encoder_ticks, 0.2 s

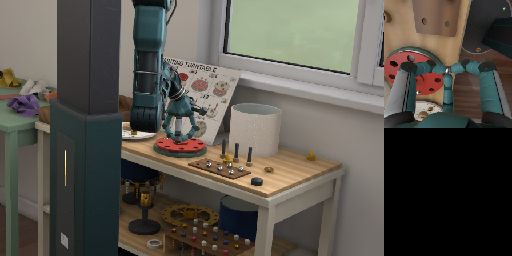R joints -48 -10 125 -34 -91 -130, 303 156 861, 1 -1 -100, -99 17 -1, 13, tips 0 -14 137, 13 8 137, -13 8 137. Torso joints 719. Base. Camera -869 -1530 1449, 57 78 -25, 82 -57 6
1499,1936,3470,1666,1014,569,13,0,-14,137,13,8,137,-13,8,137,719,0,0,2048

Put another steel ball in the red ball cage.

1421,2007,3399,1659,998,593,0,0,-2,127,-4,-2,122,4,-2,122,719,0,0,2048
